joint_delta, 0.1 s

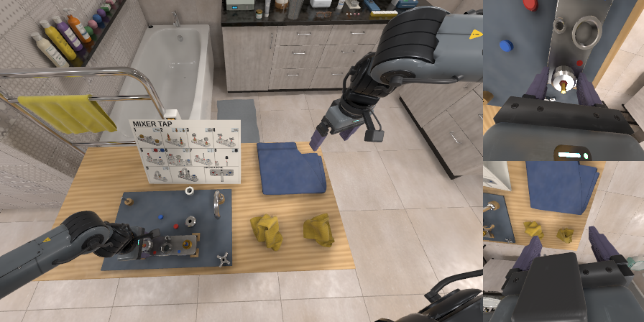R joints -24 131 25 116 -67 30 140, 421 -372 1204, 0 0 -100, 0 -100 0, 94. L joints 89 50 -124 110 -57 -11 -139, 396 286 900, 0 0 -100, -97 26 0, 54. Torso joints 760. Base. Camera 221 -23 1636, 45 -17 -87, -35 -94 0

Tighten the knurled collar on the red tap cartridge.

L473511539497478491779500 B500500500
